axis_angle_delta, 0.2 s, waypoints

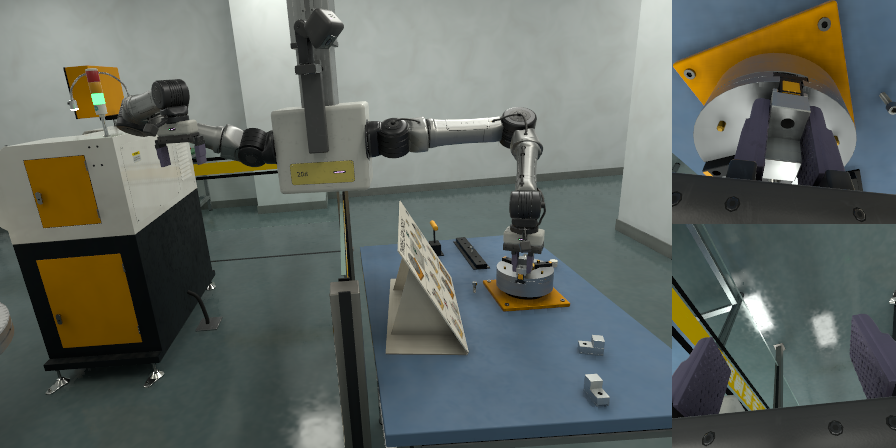R 364 -325 463, 0 0 -100, 0 -100 0, 94. L 314 572 109, 0 0 -100, -38 -93 0, 24. Base. Camera 1501 273 628, -94 -16 -30, -14 99 -9

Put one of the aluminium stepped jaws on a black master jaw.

right position: 0.0 0.0 0.1
left position: 0.0 0.0 0.0; rotation: 0.24 0.63 0.74 0.7; gripper: 4.0
base: 0.0 0.0 0.0
